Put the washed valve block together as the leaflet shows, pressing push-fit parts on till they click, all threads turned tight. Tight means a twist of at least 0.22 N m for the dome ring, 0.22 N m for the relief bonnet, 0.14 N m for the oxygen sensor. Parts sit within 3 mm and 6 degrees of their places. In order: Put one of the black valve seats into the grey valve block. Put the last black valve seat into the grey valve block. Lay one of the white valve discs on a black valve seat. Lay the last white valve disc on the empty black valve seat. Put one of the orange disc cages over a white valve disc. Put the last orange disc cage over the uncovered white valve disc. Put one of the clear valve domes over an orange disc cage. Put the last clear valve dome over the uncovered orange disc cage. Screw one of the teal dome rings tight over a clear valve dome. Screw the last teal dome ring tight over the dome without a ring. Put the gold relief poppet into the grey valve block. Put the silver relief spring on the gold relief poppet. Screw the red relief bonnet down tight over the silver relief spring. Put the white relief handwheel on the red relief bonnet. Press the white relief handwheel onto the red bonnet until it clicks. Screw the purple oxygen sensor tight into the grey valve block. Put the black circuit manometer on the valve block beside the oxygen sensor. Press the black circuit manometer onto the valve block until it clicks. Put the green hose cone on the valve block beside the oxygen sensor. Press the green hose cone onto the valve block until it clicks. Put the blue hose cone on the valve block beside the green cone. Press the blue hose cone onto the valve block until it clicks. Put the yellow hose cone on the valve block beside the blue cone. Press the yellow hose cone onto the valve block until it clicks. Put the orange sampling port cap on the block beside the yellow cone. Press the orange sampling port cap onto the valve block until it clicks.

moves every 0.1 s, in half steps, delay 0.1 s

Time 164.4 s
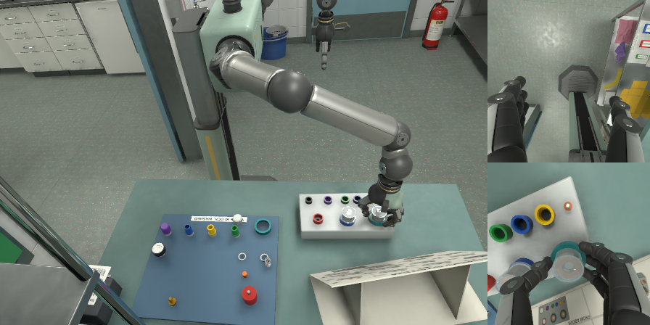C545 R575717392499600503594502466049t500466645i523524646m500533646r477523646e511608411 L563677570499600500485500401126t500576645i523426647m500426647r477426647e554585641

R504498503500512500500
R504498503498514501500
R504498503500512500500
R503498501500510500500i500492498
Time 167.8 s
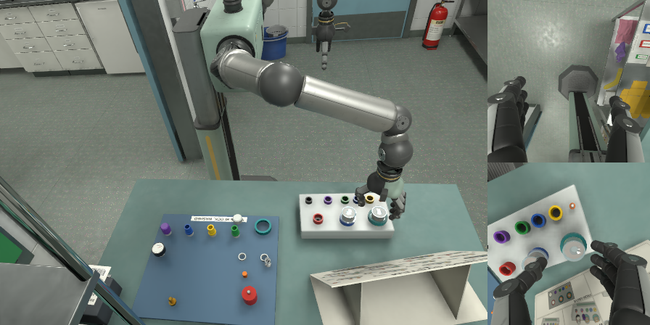C545 R570704392499600503595502468069t500456645i523543647m500543646r477542647e503601409 L563677571499600500485500401126t500576645i523426647m500426647r477426647e554585641

R392496509497398499500
R401498507498406501500
R415498507498416501500e418526481
R426498508498426501500e429512491
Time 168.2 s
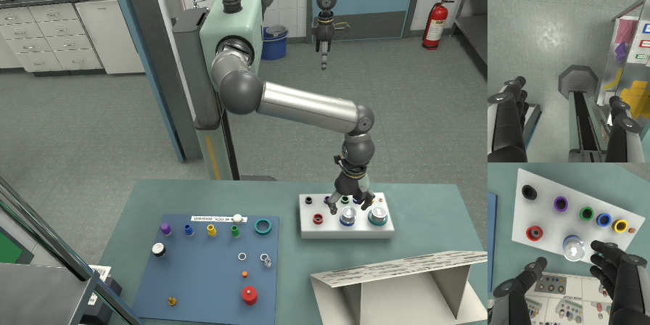C545 R550703394499600501595501532069t500456645i523543647m500543646r477542647e481600403 L563677570499600500485500401126t500576645i523426647m500426647r477426647e554585641

R425504509498426501500e444474509
R419508507498424501500e451450519
R415512507500422500500e450452521
R405522510500412500500e450450526
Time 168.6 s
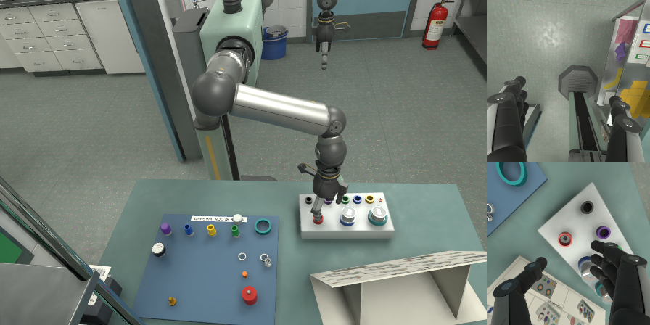C545 R532705395499600499556501583069t500456645i523543647m500543646r477542647e467598404 L563677570499600500485500401126t500576645i523426647m500426647r477426647e553585641

R394532510500402500500e455448530
R388536511500394500500e463450533
R391534512502394499500e471456532
R395534512502396499500e480464527
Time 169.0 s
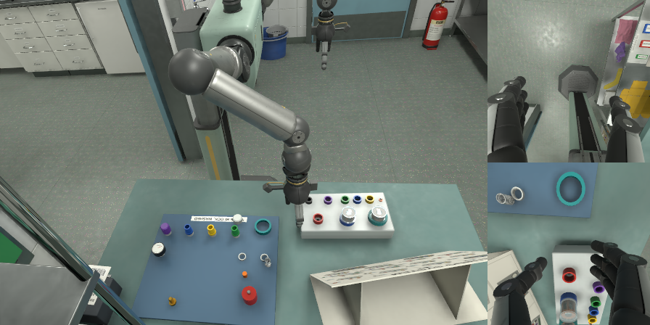C545 R510711397499600499488501599069t500456645i523543647m500543646r477542647e457586411 L563677570499600500485500401126t500576645i523426647m500426647r477426647e554585641

R399532511502402499500
R416530509500424500500
R435526509500450500500
R461524505500476500500
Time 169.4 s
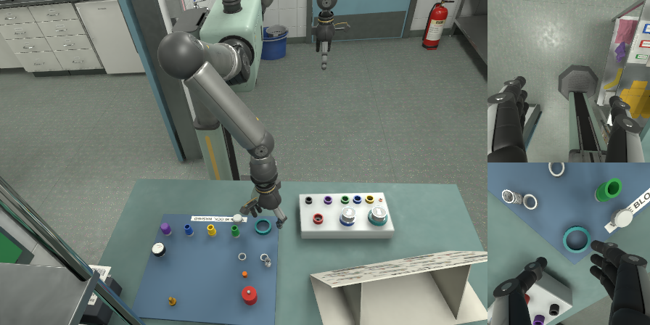C545 R489718399500600500427500569069t500456645i523543647m500543646r477542647e453580416 L563677570499600500485500401126t500576645i523426647m500426647r477426647e554585641

R482522504500492500500
R495514503
R498504501
hold
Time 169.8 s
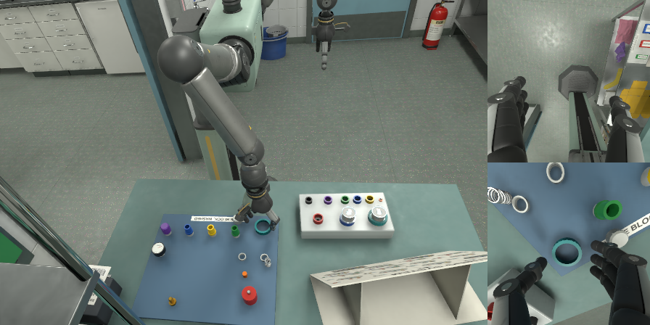C545 R484723399500600500420500560069t500456645i523543647m500543646r477542647e453582414 L563677570499600500485500401126t500576645i523426647m500426647r477426647e554585641

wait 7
R499498503
hold
hold
R501514502
